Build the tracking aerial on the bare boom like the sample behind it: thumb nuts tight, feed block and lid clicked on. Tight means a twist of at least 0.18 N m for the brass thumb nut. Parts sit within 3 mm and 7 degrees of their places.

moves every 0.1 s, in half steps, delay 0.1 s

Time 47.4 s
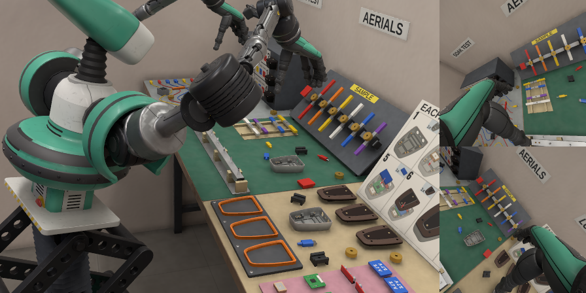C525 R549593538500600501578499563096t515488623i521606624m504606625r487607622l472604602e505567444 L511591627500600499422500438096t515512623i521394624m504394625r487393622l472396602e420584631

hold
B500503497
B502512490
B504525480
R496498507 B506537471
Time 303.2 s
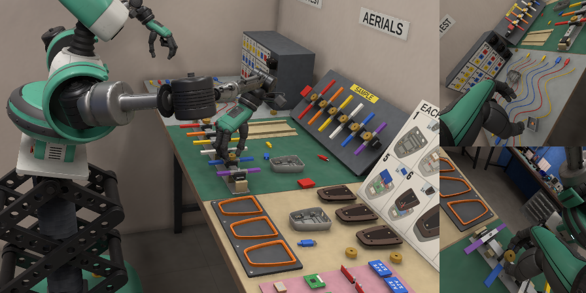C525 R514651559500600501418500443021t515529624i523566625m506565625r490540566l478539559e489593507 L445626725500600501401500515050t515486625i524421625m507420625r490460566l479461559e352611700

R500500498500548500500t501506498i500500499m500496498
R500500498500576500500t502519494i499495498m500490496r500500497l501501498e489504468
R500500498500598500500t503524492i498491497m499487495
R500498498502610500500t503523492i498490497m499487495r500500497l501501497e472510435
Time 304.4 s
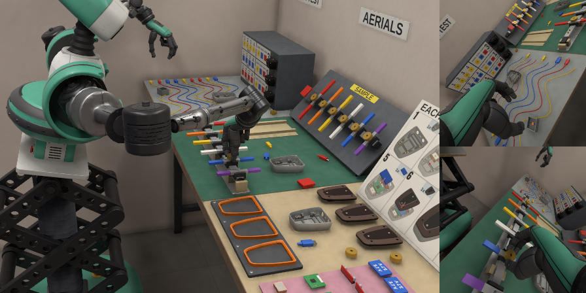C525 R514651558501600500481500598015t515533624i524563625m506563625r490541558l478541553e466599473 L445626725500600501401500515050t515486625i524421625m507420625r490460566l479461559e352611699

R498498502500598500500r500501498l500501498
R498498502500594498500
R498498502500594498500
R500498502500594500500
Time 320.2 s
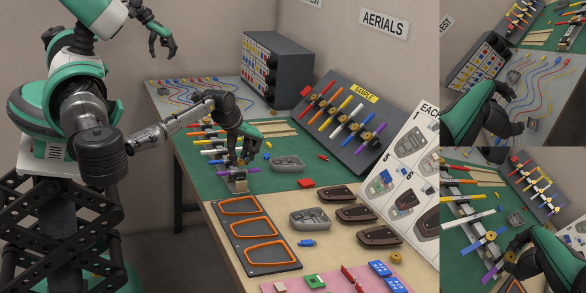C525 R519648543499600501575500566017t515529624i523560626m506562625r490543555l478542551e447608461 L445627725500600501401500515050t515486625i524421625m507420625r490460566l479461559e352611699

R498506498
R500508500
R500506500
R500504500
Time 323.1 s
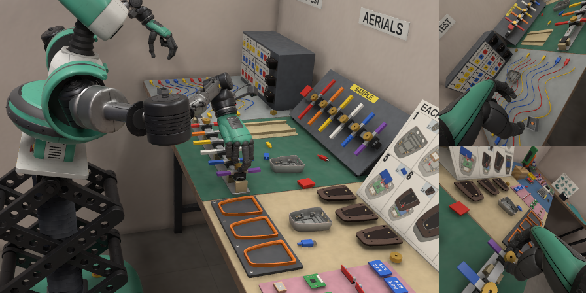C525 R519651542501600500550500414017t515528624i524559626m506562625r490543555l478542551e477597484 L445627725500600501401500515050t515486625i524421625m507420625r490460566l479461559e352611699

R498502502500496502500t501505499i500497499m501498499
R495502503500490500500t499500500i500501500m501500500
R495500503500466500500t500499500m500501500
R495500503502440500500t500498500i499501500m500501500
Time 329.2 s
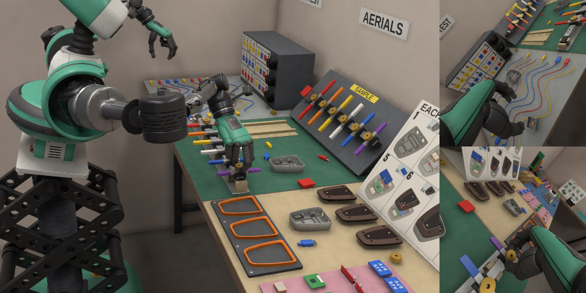C525 R518651543502600502554500416017t514531624i523564625m506563624r490543556l478541551e475595482 L445627725500600501401500515050t515486625i524421625m507420625r490460566l479461559e352611699

hold
Rt504516495m500494498
R500500500t503509497i499495498m500497499
R500500500500494502500t500502500i500499500m500499500
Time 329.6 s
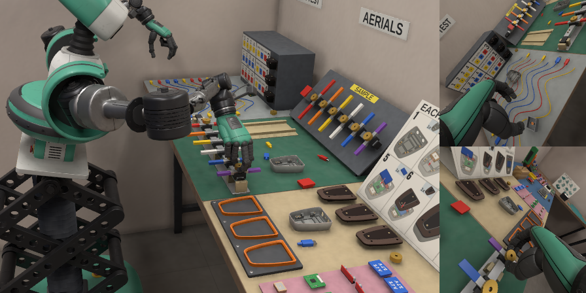C525 R518651543501600501551500414017t514531624i523564625m506563625r490543556l478541551e477594484 L445627725500600501401500515050t515486625i524421625m507420625r490460566l479461559e352611699

R500500500500482502500t500499500i500501500m500501500
R498498500500458500500t500499500i500501500m500501500
R498498500500434500500t500498500i500502500m500502500
R498498498500410500500t500498500i500502500m500502500
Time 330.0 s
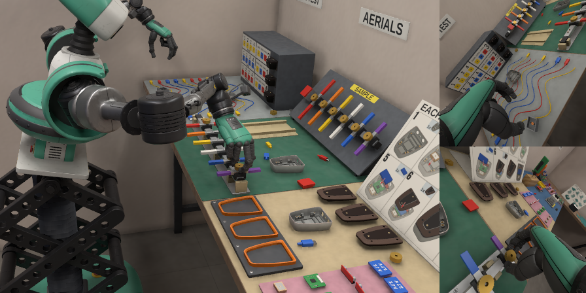C525 R518651543500600501568500427021t514529624i523566625m506565625r490543556l478541551e474595482 L445627725500600501401500515050t515486625i524421625m507420625r490460566l479461559e352611699

R498498498500392500500t500494500i500505500m500506500r500499502l500499502
R498500498502386500500i500504500r500498505l500499504
R498500498502386500500t501496500r500499504l500499503
R500500498502390498500m500501500r500498506l501499505
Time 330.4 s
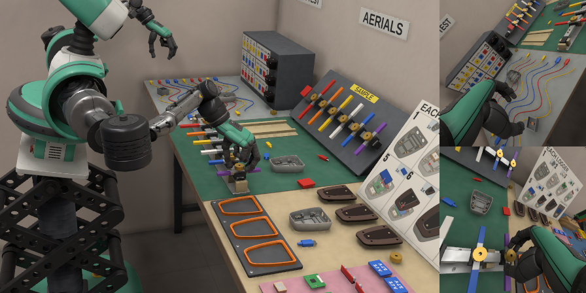C525 R518651542499600500600501496032t514524624i523571625m506571625r490542559l478540554e458603467 L445627725500600501401500515050t515486625i524421625m507420625r490460566l479461559e352611699

R500500498502394498500r500499505
R500498498502396498500r500499504l501499504
R502498498502398500500r500500502l500500502
R502498498504400501500l500500501
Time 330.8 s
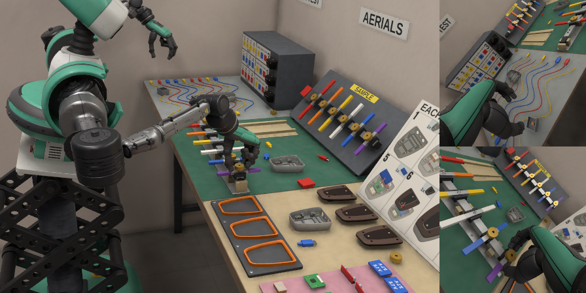C525 R518651542501600499574500567033t515523624i523571625m506571625r490540565l479539559e446608461 L445627725500600501401500515050t515486625i524421625m507420625r490460566l479461559e352611699

R502500500504398501500t500499500r500500501
R502500500502392500500
R502498500500388500500e575466540 Le500500498
R502498500500386500500
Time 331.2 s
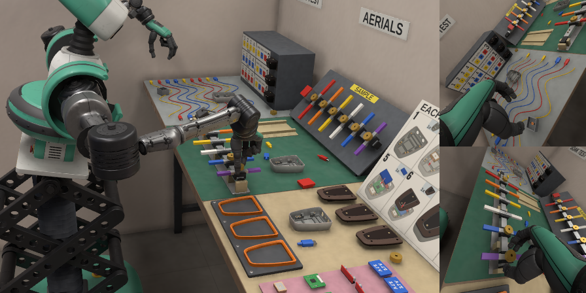C525 R518651542500600500507500600034t515522624i523571625m506571625r490540566l479539559e453606464 L445627725500600501401500515050t515486625i524421625m507420625r490460566l479461559e352611699

R502496500500384500500e586464562
R500502502500384500500
R504500503500384500500e573476574
R502500502500384500500 Le500496500
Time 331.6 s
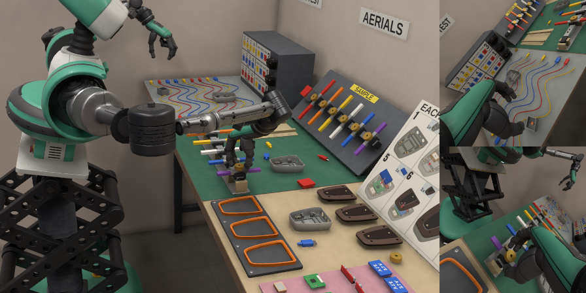C525 R519651542501600501430500572034t515522624i523571625m506571625r490540566l479539559e470600476 L445627725500600501401500515050t515486625i524421625m507420625r490460566l479461559e352612699

R500500500498384500500
R498502500498384500500
R500502502498384500500e534488558
R502500500498410500500
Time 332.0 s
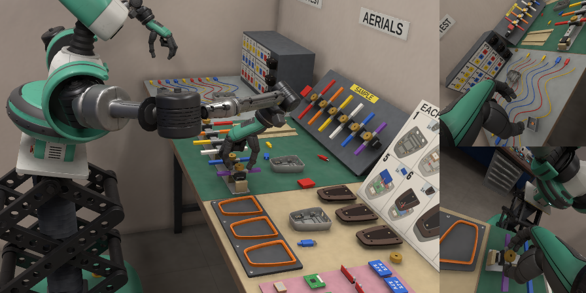C525 R519651543500600502400500495034t515522624i523571625m506571625r490540566l479539559e482597491 L445627725500600501401500515050t515486625i524421625m507420625r490460566l479461559e352611699

R500498500496454497500
hold
hold
hold
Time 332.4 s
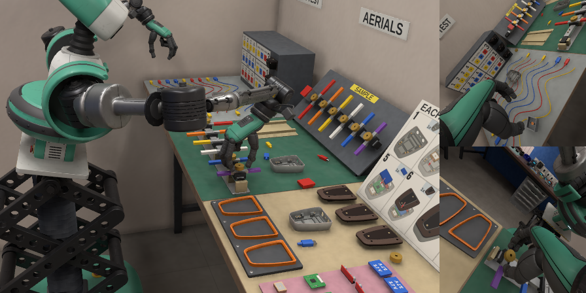C525 R519651543501600500406501465034t515522624i523571625m506571625r490540566l479539559e484595496 L445627725500600501401500515050t515486625i524421625m507420625r490460566l479461559e352611699

R502500500500504500500t500505500i500495500m500495500
R500500498500506500500t500510500i500489500m500489500
R500500498500510500500t500508500i500492500m500492500
R500500498500516500500t501505499i500498499m500498499
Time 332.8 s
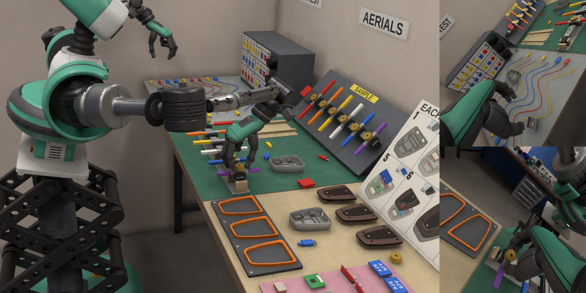C525 R519651543501600500405501468021t515528624i524564626m506565625r490540566l479539559e484595496 L445627725500600501401500515050t515486625i524421625m507420625r490460566l479461559e352611699

R500500500500530500500t501509497i499497498m500497498r500500497l500500498
R500500500500548500500t502516494i499493497m500493496l501500497e491502482
R500500498500576500500t502513496i499494498m500494497r500500497
R500498498500600500500t501510498i499494499m499494498r500500497l501501498e468508448
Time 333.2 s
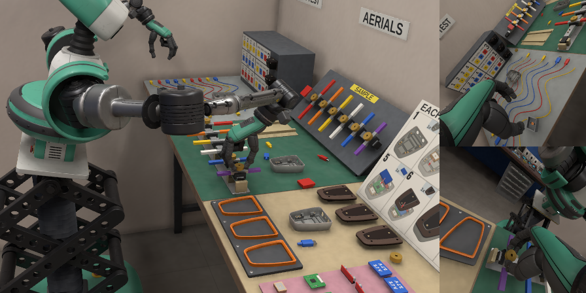C525 R519652542501600500400501495018t515532623i524564625m507565624r490540563l479539557e483596494 L445627725500600501401500515050t515486625i524421625m507420625r490460566l479461559e352611699

R498498498502612500500m499493498r500500497l500500498
R498498498502616500500t501512496i499493498m499492497r500500497l500500498e441514424
R498500498500618500500t502515495i499492497m500491497r500500497l500500498
R500500500500616500500t502516495l500501498
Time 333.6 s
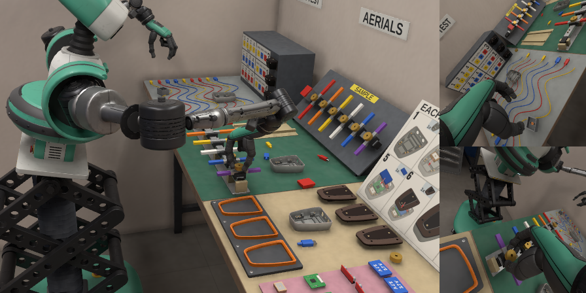C525 R519651542500600500429500570018t515531623i524563625m506565625r490540560l479540554e474598481 L445627725500600501401500515050t515486625i524421625m507420625r490460566l479461559e352611699

R500500500500616498500t502515495i499492498r500501498l500501498
R498500498500616498500r500501498l500501498
R498500500500612500500t501513496i499493498m499492497
R500500500502608500500t501515495i498492497m499491496r499501499l500501499
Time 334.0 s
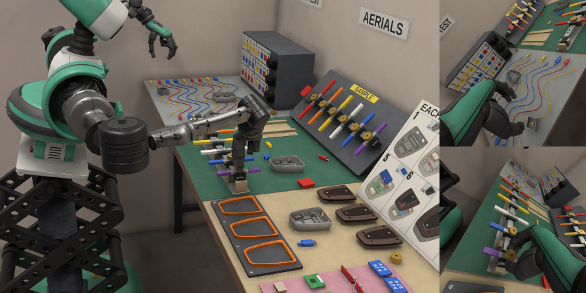C525 R519651542500600500506500600017t515532623i524563625m506565625r490541557l478541552e457604467 L445627725500600501401500515050t515486625i524421625m507420625r490460566l479461559e352611699

R500500500500604500500
R498500500500602500500m500492497r499501499
R500500502500602500500i499492498r500502499
R500500500500602500500
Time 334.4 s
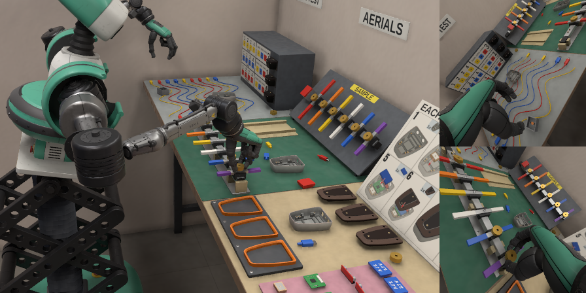C525 R518651542500600500573500569017t515531623i523563624m506564624r490542556l478542551e446609461 L445627725500600501401500515050t515486625i524421625m507420625r490460566l479461559e352611699

R500500500500604500500
R500500502498610500500e566470531
R502500502498616500500
R502500500498618500500
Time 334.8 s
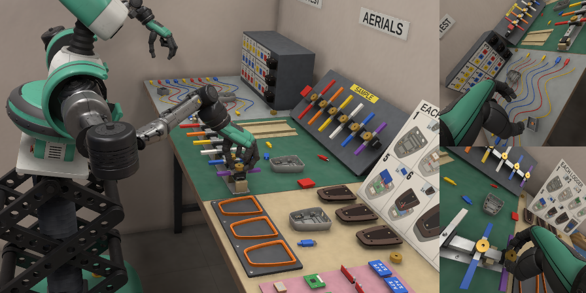C525 R518651542500600501600500498017t514531623i524563625m506565625r490543556l478542551e452606464 L445626725500600501401500515050t515486625i524421625m507420625r490460566l479461559e352611699

R502500500498618500500e601444578
R502500500498618502500
R502498500498604502500e571460578
R500500500498560502500
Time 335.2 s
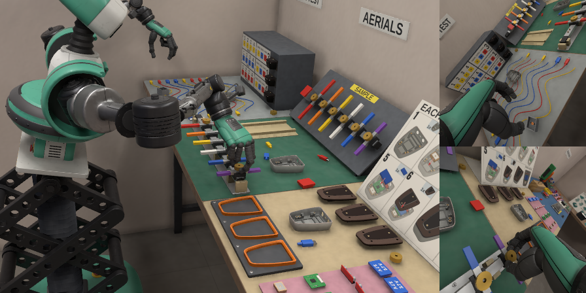C525 R518652543501600501565500424017t514531623i524562625m506564625r490543556l478542551e472596479 L445627725500600501401500515050t515486625i524421625m507420625r490460566l479461559e352610699

Rt504516495i499494498m500491497
hold
Rt503512497i499495499m500493498
Rt502510497i499496499m499494498
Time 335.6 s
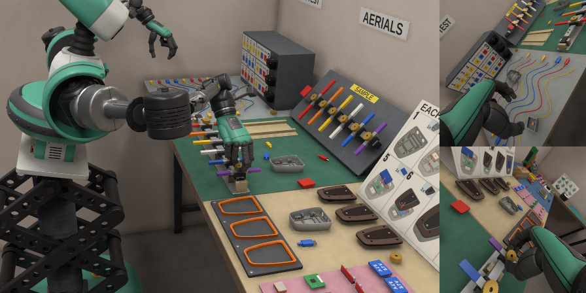C525 R518651543501600500551500414017t515531623i524562625m507564625r490543556l478542551e477594485 L445626725500600501401500515050t515486625i524421625m507420625r490460566l479461559e352612700

hold
hold
hold
R500500500500496500500t501507498i499497499m500496498
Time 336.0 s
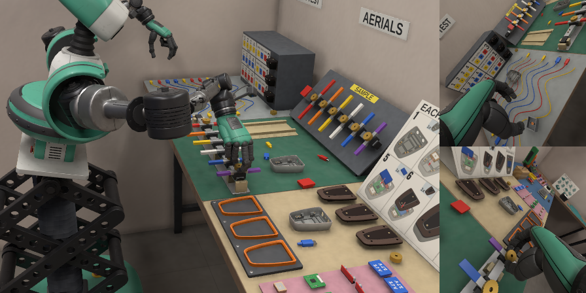C525 R518651543501600500551500414018t515531623i524563625m506564625r490543556l478542551e477594485 L445627725500600501401500515050t515486625i524421625m507420625r490460566l479461559e352612699

R498500502500486500500t500502500i500499500m500499500
R498498500500464500500t500499500i500501500m500501500
R498498500502440500500t500498500i500501500m500501500
R498498498502414500500t500498500i500502500m500502500
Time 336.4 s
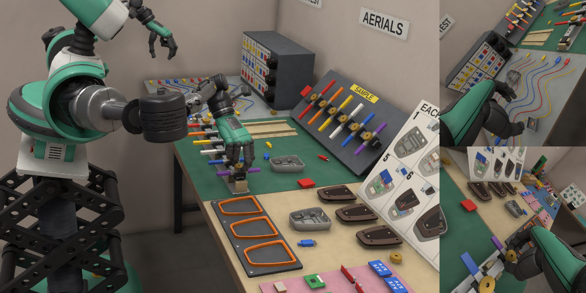C525 R518651543500600500566500425021t515529624i524564625m506565625r490543556l478542551e475595482 L445627725500600501401500515050t515486625i524421625m507420625r490460566l479461559e352612700

R498498498502394500500t499498500i500502500m500503500
R498498498500386500500t500495500i500506500m500505500r500499502l500499501
R498500498500386498500i500505500r500500504l500500503
R498500500502388498500r500499504l501498505
